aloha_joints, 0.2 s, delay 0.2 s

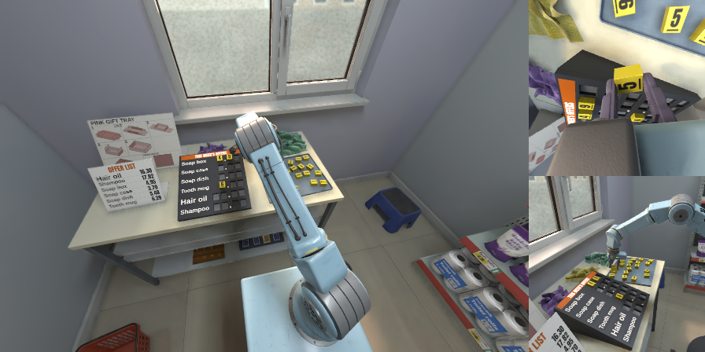R joints -20 55 -23 70 8 58 38, 729 93 137, 18 0 -98, -85 -50 -16, 32. Torso joints 524. Camera 18 168 731, 67 -14 -73, -21 -98 0
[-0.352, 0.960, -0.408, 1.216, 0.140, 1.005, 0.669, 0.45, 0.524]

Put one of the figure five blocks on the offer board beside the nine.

[-0.430, 1.052, -0.514, 1.007, 0.184, 1.116, 1.013, 0.02, 0.524]
